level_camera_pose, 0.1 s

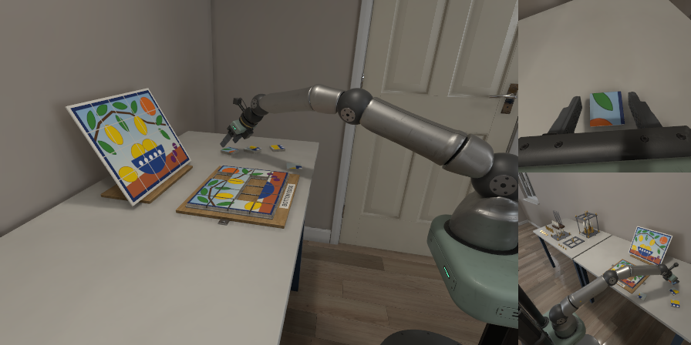R -110 369 1208, -55 74 38, 58 0 82, 66. Base. Camera 415, 1 38 92, 100 -2 0
R473592552445574538558500582066 B500500500

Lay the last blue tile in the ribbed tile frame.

R473595552
